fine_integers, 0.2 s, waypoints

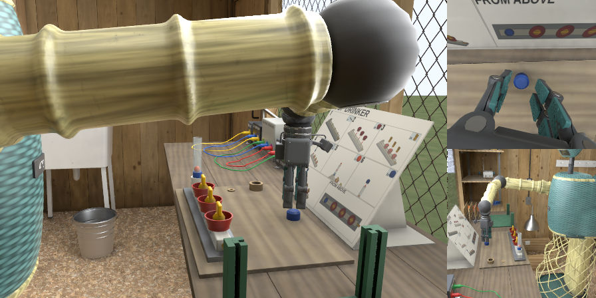R 709 193 63, 0 0 -100, -31 -95 0, 46. Base. Camera 368 -652 374, 19 96 -21, 98 -19 1
70885,19345,6337,31033,-4861,-14,4629,0,0,0

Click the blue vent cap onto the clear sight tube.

71004,19309,4315,31027,-4872,-23,4630,12,0,0
